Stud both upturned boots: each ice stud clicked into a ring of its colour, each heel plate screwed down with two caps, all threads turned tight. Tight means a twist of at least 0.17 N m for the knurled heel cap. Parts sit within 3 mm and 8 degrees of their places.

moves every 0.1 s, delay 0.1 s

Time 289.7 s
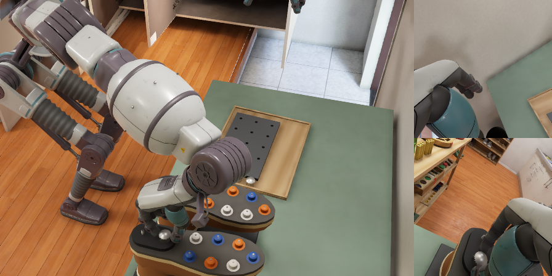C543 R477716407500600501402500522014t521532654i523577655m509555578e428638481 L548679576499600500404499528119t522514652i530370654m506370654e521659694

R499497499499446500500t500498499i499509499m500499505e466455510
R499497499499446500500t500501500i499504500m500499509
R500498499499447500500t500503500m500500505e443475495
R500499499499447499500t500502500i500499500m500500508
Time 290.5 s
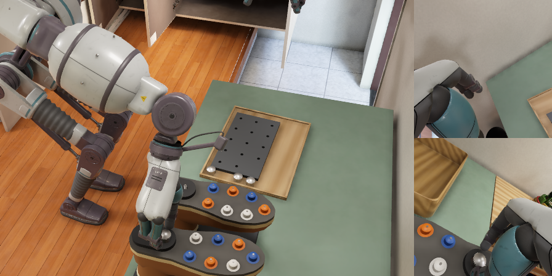C543 R477715406499600500477500403017t521532653i523584655m509554592e384622478 L548679576499600500404499528119t522514652i530370654m506370654e521659694

R501501499500449498500
R501501499500453499500
R501502499500456499500
R501501499500460499500e462542484
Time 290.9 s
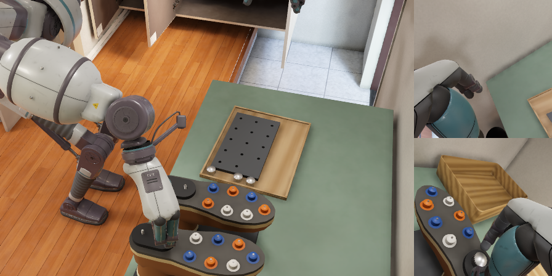C543 R478715406499600500545501411017t521532653i523584655m509554593e361636471 L548679576499600500404499528119t522514652i530370654m506370654e521659694

R501500499500463499500
R501500499500464499500
R501501499501464499500
R501501499501464499500
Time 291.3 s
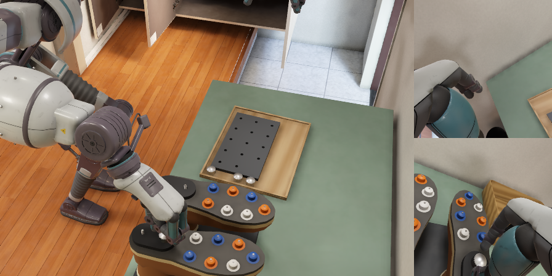C543 R478715406500600499585500447017t521532653i523584655m509554593e351655465 L548679576499600500404499528119t522514652i530370654m506370654e521659694

R501501500501467499500
R500501500500472500500
R499501500500475500500
R499500501501476501500
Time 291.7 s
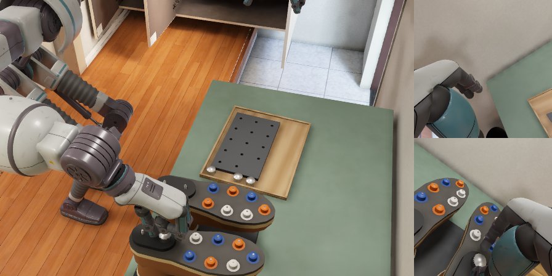C543 R479715406500600499599499488017t521532653i523584655m509554593e354671460 L548679576499600500404499528119t522514652i530370654m506370654e521659694

R500501501501476501500
R501500500500475500500
R500501500500474500500
R500501500500473500500
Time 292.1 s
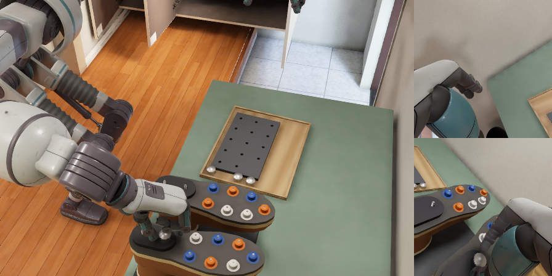C543 R479715406500600500597500524017t521532653i523584655m509554593e363666460 L548679576499600500404499528119t522514652i530370654m506370654e521659694

R500501501500472501500
R500500501500470501500
R501501501500469501500
R501501501500468501500
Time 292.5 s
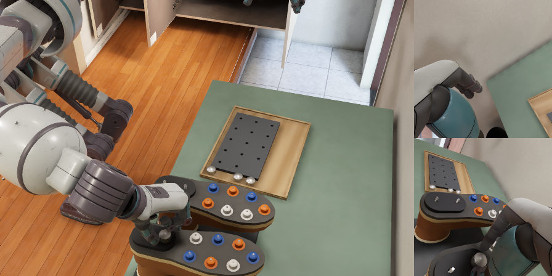C543 R479715407500600500578500563017t521532653i523584655m509554593e378660460 L548679576499600500404499528119t522514652i530370654m506370654e521659694

R500502501500465501500
R499502501500462501500
R500502501499461501500t500502500i500497500
R500501501499462501500t500505500i501494500
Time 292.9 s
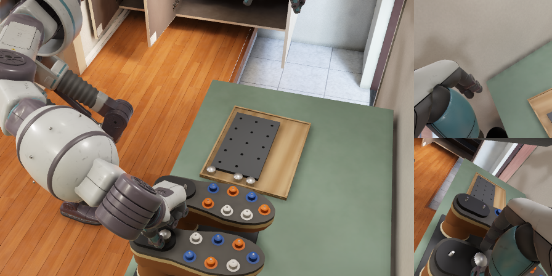C543 R479716407502600500535499594016t521532653i523584655m509554593e401660463 L548679576499600500404499528119t522514652i530370654m506370654e521659694

R499501501499467502500t500505500i501494500
R499501500499480502500t500500499i501494500
R499501500i501494500
Ri501494500
